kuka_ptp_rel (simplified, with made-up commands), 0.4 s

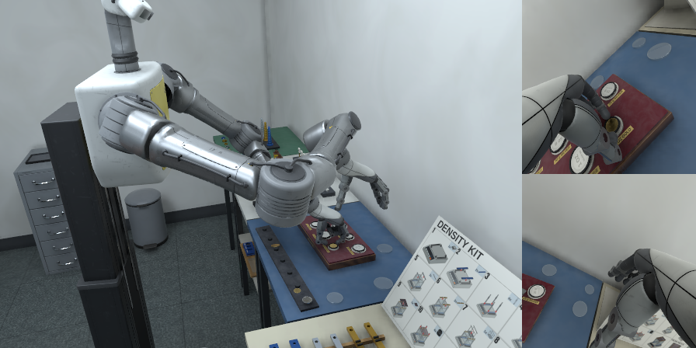R joints 61 47 -57 101 -137 79 -116, 647 -116 273, 0 0 -100, 100 0 0, 104, tips 9 -10 133, 25 112 135, 7 113 135, -11 113 131. L joints 43 29 -83 93 8 -66 90, 604 41 45, 1 -1 -100, -100 6 -1, 13, tips 16 -30 122, 18 -72 124, 7 -47 80, -11 -43 71. Torso joints 906. Base. Camera 335 -1167 851, 4 91 -40, 100 -7 -6

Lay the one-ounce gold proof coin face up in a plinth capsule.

R: PTP_REL {A1 0.02, A2 -0.02, A3 -0.01, A4 0.17, A5 -0.07, A6 0.14, A7 0.13}
L: PTP_REL {A1 -2.63, A2 5.24, A3 0.75, A4 10.44, A5 -1.98, A6 -3.72, A7 3.77}
L: GRIP(18.9)
